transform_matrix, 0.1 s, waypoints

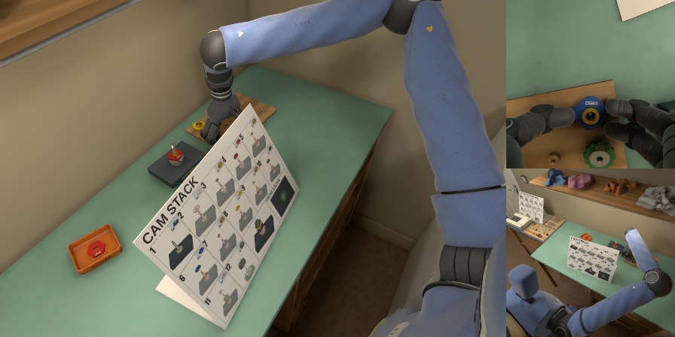R 812 -285 20, -1 0 -100, 20 98 0, 35, tips 0 -31 159, 15 27 160, -15 27 160. Base. Camera 245 228 738, 44 -49 -75, -77 -64 -3
matrix: -0.979 0.203 -0.005 0.812 0.203 0.979 0.001 -0.285 0.005 0.000 -1.000 0.020; gripper: 0.035; thumb: 0.000 -0.031 0.159; index: 0.015 0.027 0.160; middle: -0.015 0.027 0.160
base: 0.000 0.000 0.000

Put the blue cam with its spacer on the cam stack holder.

matrix: -0.979 0.204 -0.005 0.816 0.204 0.979 0.001 -0.275 0.005 0.000 -1.000 0.065; gripper: 0.020; thumb: 0.000 -0.024 0.156; index: 0.015 0.023 0.159; middle: -0.015 0.022 0.158
